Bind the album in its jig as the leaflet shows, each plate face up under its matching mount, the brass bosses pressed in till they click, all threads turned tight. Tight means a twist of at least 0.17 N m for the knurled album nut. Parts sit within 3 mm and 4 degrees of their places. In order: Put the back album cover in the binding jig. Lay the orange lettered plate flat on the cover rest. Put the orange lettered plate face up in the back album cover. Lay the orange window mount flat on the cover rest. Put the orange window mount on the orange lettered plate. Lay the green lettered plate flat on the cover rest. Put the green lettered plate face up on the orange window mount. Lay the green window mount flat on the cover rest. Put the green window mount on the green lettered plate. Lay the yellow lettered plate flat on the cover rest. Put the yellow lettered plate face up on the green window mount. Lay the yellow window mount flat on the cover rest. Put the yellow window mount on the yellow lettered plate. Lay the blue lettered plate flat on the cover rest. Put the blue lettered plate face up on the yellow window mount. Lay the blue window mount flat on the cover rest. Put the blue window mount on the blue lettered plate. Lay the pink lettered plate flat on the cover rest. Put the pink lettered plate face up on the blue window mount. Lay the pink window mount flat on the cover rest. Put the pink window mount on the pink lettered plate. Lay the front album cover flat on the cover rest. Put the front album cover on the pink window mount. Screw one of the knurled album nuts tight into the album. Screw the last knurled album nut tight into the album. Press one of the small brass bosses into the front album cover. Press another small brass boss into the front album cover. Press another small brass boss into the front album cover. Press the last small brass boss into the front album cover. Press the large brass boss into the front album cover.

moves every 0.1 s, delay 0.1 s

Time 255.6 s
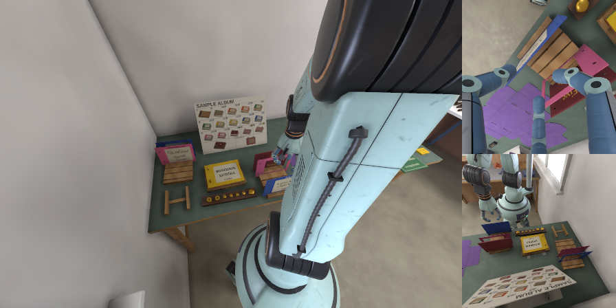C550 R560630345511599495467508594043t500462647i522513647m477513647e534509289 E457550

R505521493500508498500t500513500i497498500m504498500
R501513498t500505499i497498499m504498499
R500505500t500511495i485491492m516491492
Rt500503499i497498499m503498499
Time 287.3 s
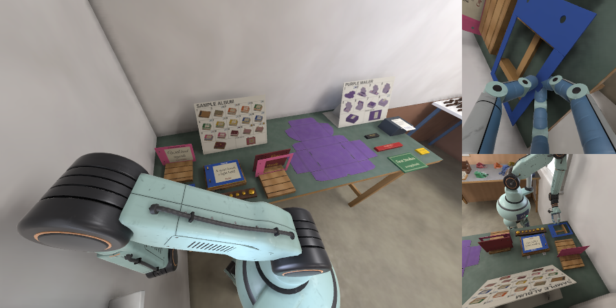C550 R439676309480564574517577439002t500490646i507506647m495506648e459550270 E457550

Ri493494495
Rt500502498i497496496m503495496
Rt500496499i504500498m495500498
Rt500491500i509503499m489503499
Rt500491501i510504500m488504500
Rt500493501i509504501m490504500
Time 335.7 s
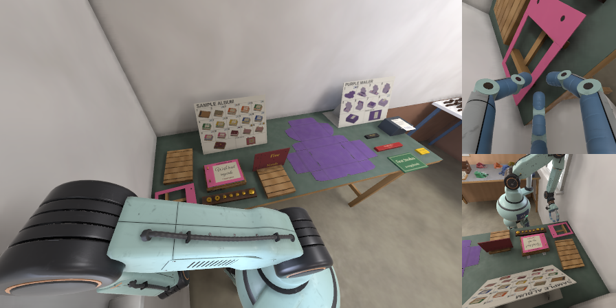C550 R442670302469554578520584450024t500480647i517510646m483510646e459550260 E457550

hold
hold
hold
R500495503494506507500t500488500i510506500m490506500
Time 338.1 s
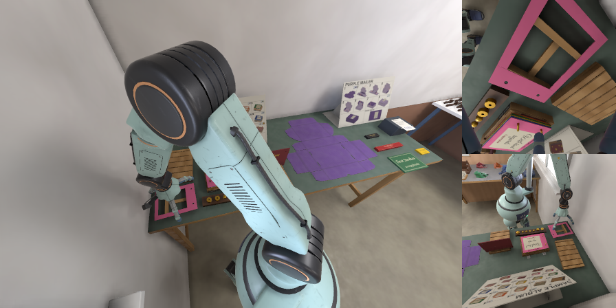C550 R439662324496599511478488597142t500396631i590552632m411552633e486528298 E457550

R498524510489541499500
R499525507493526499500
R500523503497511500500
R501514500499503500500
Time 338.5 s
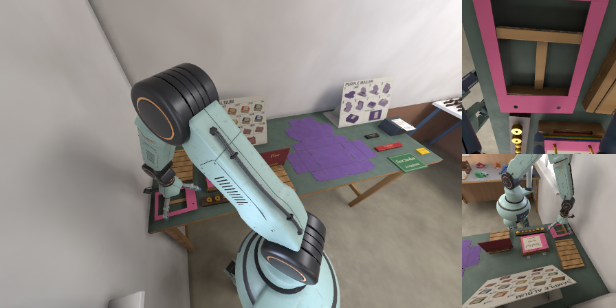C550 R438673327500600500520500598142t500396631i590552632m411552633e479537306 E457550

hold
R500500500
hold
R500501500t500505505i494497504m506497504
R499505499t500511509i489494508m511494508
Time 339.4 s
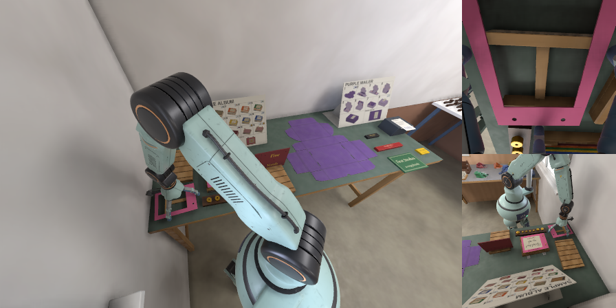C550 R438678327500600500521500598142t500411642i578546641m422545642e477540307 E457550

Rt500500499i496497502m503498501
hold
Rt500505503i494496503m506497502
Rm504498502
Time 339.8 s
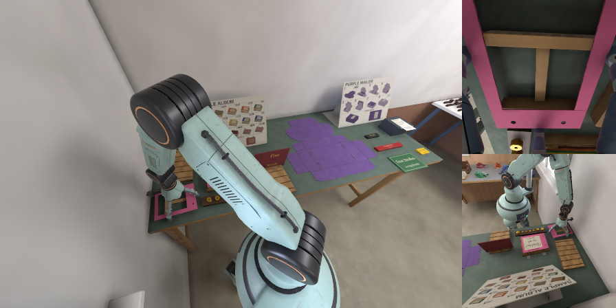C550 R438678327500600500521500598142t500411642i577545642m424544643e477541307 E457550

Rt500505503
hold
Ri496496503
R500498500
R501488500
R502474502500497500500
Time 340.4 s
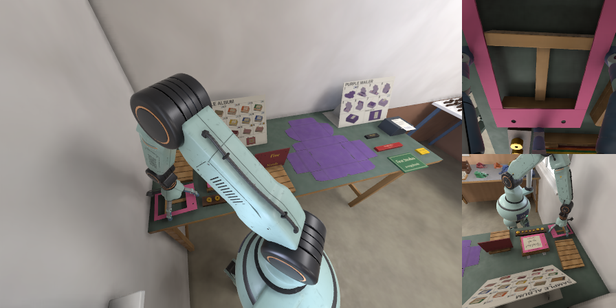C550 R438677327500600500521500598142t500411643i577545642m425544643e477540307 E457550

R505459507500490500500
R510451511500482500500
R513445514500477500500
R515444515500475499500
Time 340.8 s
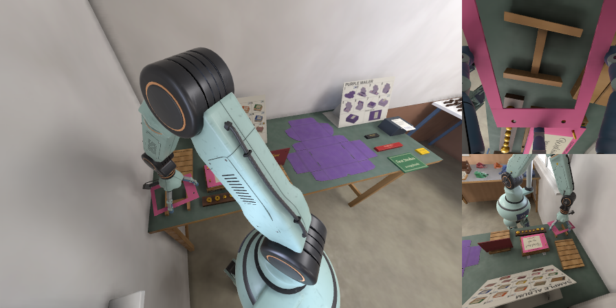C550 R442655331499600500497500600142t500411643i577545642m425544643e490527302 E457550

R516443517500473499500
R516443517500472499500
R518446518499470499500i495495503m502498501
R521447520499465499500
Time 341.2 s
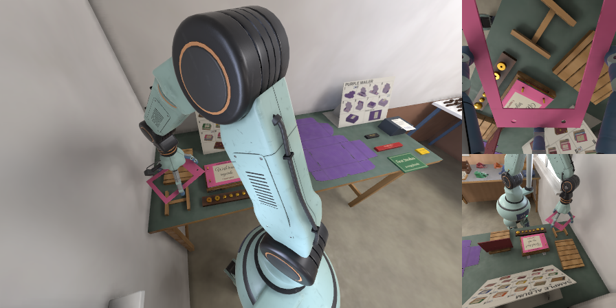C550 R450630339499600500454500589142t500411643i577545642m425544643e506517296 E457550

R525452522500460499500
R529457524500455500500
R531470523500452500500
R532485522500452499500
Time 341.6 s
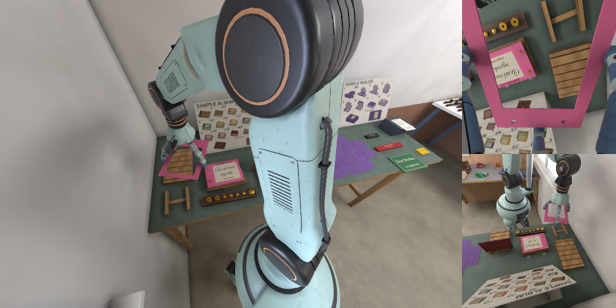C550 R461612348499600500409499542142t500411643i577545642m424543643e516512292 E457550

R533500521500452499500
R533514520500452499500
R534529518500452499500
R532540516500454500500
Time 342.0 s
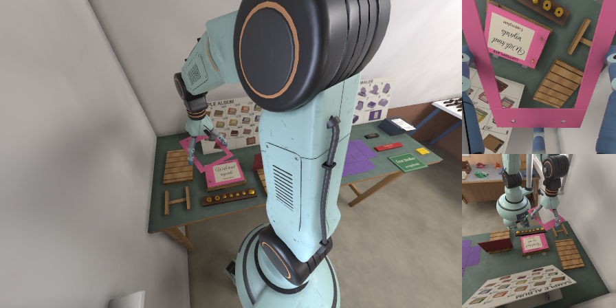C550 R476618357500600499405499470142t500411643i577545642m424543643e518513295 E457550

R529549513500459500500
R527554511501464500500
R524557509501468500500
R521557507501471500500
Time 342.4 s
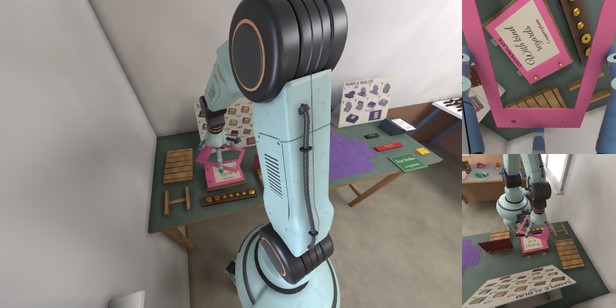C550 R488641363500600499436499423142t500411643i577545642m424543643e515518308 E457550

R519556506501473500500
R519554505501475499500
R516543504501480499500
R510529503500487500500
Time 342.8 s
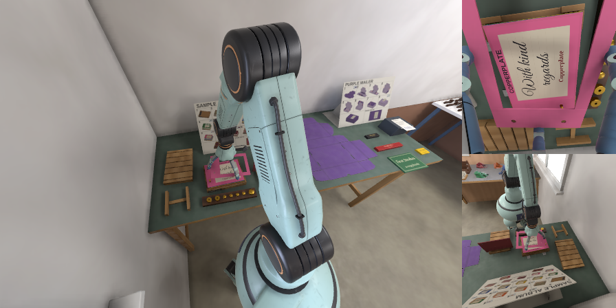C550 R496663365501600499469499405142t500411643i577545642m424543643e512528322 E457550

R505515501500493500500
R502504500501498500500
R500500499
Rt501505502i496495503m502500501
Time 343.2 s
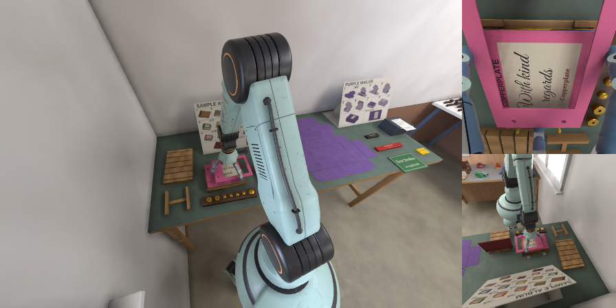C550 R497667366500600499475500403142t500411643i577545642m424543643e512530325 E457550

hold
hold
R493500499
R486500497
R483500496501500500500
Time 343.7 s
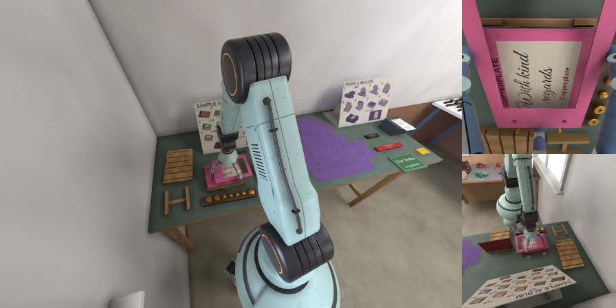C550 R496667365500600500475500403142t500412643i578545642m425544643e511530324 E457550

R482500496
R484501496
R487502496
R492501498
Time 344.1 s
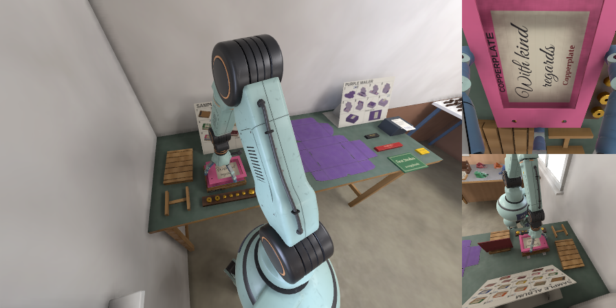C550 R489667363501600500474501403142t500412643i578545642m425544643e507530323 E457550

hold
hold
Rt501504502m501498501
hold
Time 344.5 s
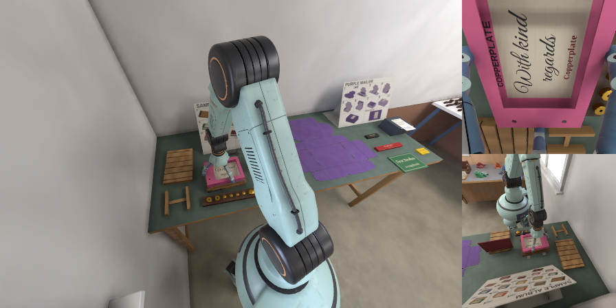C550 R487667363500600500475501403142t500412643i578545642m425544643e506530323 E457550

R500502500
R501505500
R501506500
R500505500
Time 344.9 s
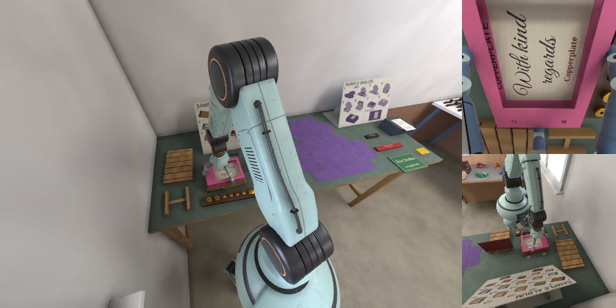C550 R487669363500600500475500403142t500412643i578545642m424544643e506531324 E457550

R500505500
R500506500
R500506500
R500506500
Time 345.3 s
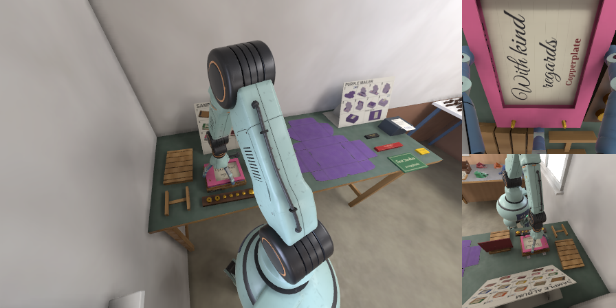C550 R487671363500600500475500403142t500411643i578545643m424544643e505533325 E457550

R500504500
R500502500
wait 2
Rt501504502i496496502
Rt500501501i499499501m501500501
Rt500499499i501500499m499500499
Rt500497498i503501498m497502498
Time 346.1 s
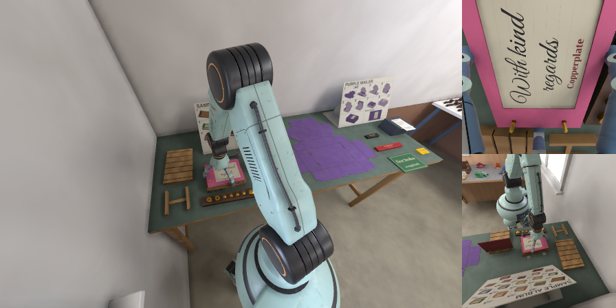C550 R487673363500600500475500403142t500411643i578545642m424544643e505534326 E457550

Rt500495496i504502496m495503496
Rt500490492i509505492m492505493
Rt500492494i506504494
Rt500496497i504503497m495503496
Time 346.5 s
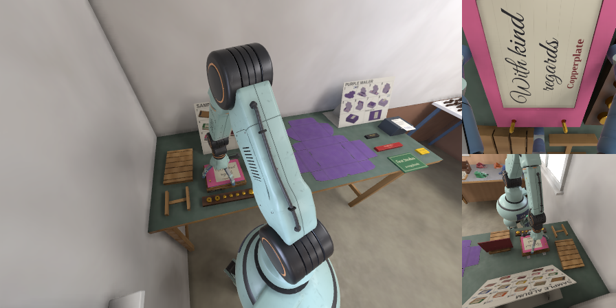C550 R487673363500600500475500403142t500403637i584548637m418547638e505534326 E457550

R500499500i500501500
R500489500
R500479500
R500475500
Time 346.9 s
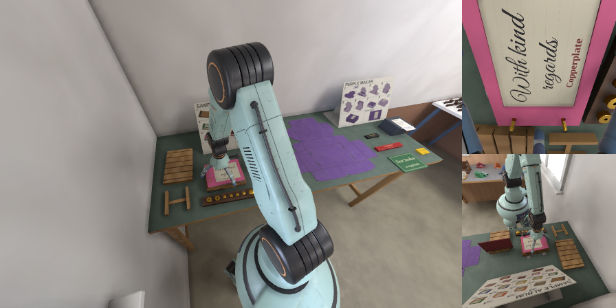C550 R487671363500600500475501403142t500401635i586550635m414549636e505532325 E457550

R500477500
R500486500
R500496500
hold
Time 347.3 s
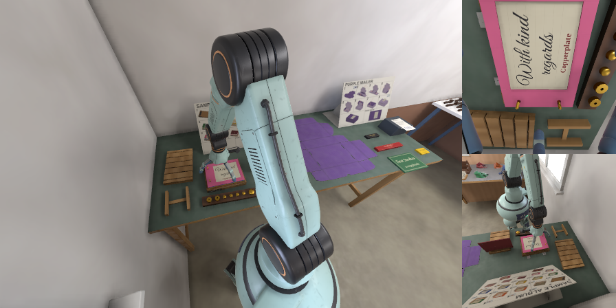C550 R487661363500600501475501403142t500401635i586550636m414549636e508527319 E457550

hold
R506494503500507500500t500505504i495497504m504497504
R512486506500515500500t500512509i489493509m511494509
R519479509500524500500t500512508i489493508m511494508
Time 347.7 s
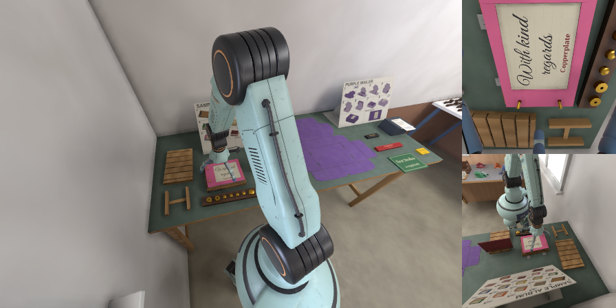C550 R488660363500600500470501405142t500402636i585549636m415549636e509527319 E457550

R526473512500531499500t500512507i489493508m512493508
R530471513500535499500t500510503i489494504m512493504
R530472513500536500500t500507502i490494502m510494502
R531472513500538500500t500505501i490495501m510494501
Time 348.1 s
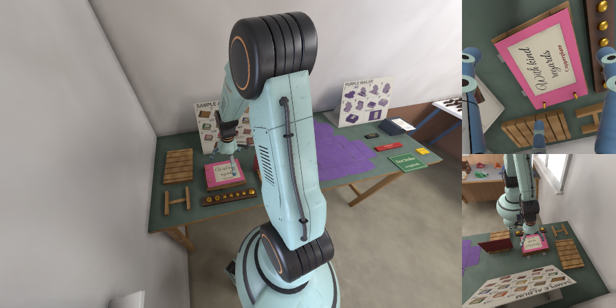C550 R500648369501600500427501431142t500419646i569540646m431540646e519520313 E457550

R532474512500537500500t500503500i489494500m511494500
R532478511500537499500t500505500i489494500m511494500
R533480510500538499500t500510500i490494500m510494500
R533483509500537499500t500511500i490494500m511494500
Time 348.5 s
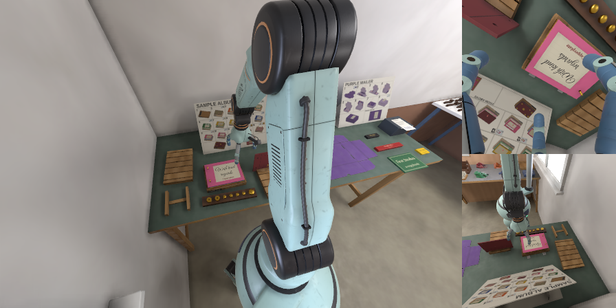C550 R512638374500600500403500475123t500424647i558534647m443533646e524518311 E457550

R533485507500537499500t500510500i490494500m511494500
R533489505501537498500t500508500i490494500m511494500
R533491505501537497500t500508500i490494500m511494500
R534492503501537496500t500509500i490494500m510494500
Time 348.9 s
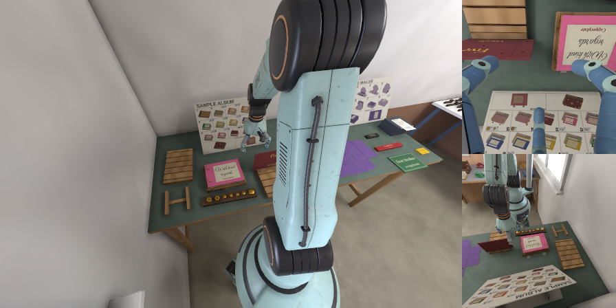C550 R527632377501600500405501532096t500437647i546527647m455526646e529516309 E457550

R533495502501536496500t500510500i490494500m510494500
R534498501502537496500t500510500i490494500m510494500
R533501500502536496500t500510500i490494500m510494500
R529508500502532496500t500512500i489494500m510494500
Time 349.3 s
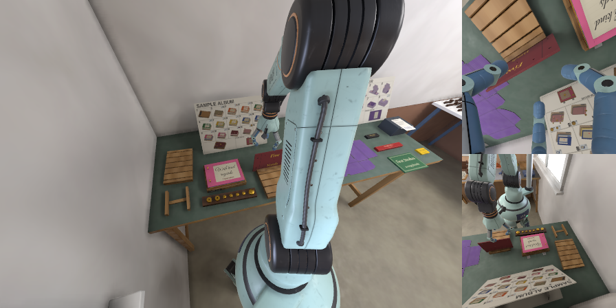C550 R544629378507600500444504583067t500450647i533519647m468518647e534516309 E457550

R523515500502526497500t500512500i489494500m510494500
R514518499501515498500t500512500i495497500m504497500
R505516500501506498500t500513500i496497500m504498500
R501510500t500513500
